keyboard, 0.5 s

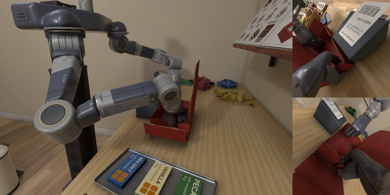R 116 345 567, 20 98 -6, 27 1 96, 0, tips 19 37 125, 23 50 124, 6 48 121, -10 43 56, -22 42 51. L 142 350 794, 23 97 12, 35 -20 91, 5, tips 15 -37 122, 22 -56 123, 6 -56 122, -11 -48 62, -22 -42 51. Base. Camera 378, 0 34 94, 100 1 0

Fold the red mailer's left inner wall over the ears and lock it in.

R> index 1 1 1 L> d1 f8 w2 k11 j4 x5 thumb -1 14 7 index 1 -9 4 middle 0 -7 3
